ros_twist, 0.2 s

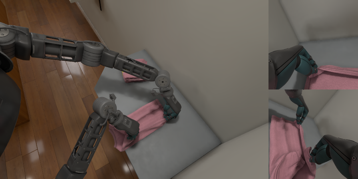R 477 18 85, -4 -12 -99, 95 -32 0, 0, tips 14 40 125, 20 52 126, 5 49 127, -13 46 122. L 681 99 43, -19 -26 -95, -80 61 0, 0, tips 15 -38 125, 21 -51 126, 6 -49 125, -12 -47 121. Base. Camera 464 -200 816, 6 53 -85, 100 -7 2

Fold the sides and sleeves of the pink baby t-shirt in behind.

right_twist: {linear: {x: -0.031, y: 0.077, z: -0.035}, angular: {x: -0.13, y: 0.03, z: 0.11}}
right_gripper: {position: 0.000}
right_thumb: {thumb_x: 0.000, thumb_y: 0.000, thumb_z: 0.000}
right_index: {index_x: 0.000, index_y: 0.000, index_z: 0.000}
right_middle: {middle_x: 0.000, middle_y: 0.000, middle_z: 0.000}
right_ring: {ring_x: 0.000, ring_y: 0.000, ring_z: 0.000}
left_twist: {linear: {x: -0.011, y: 0.029, z: -0.009}, angular: {x: -0.13, y: 0.12, z: 0.04}}
left_gripper: {position: 0.000}
left_thumb: {thumb_x: 0.000, thumb_y: 0.000, thumb_z: 0.000}
left_index: {index_x: 0.000, index_y: 0.000, index_z: 0.000}
left_middle: {middle_x: 0.000, middle_y: 0.000, middle_z: 0.000}
left_ring: {ring_x: 0.000, ring_y: 0.000, ring_z: 0.000}
cmd_vel: {linear: {x: 0.000, y: 0.000}, angular: {z: 0.00}}
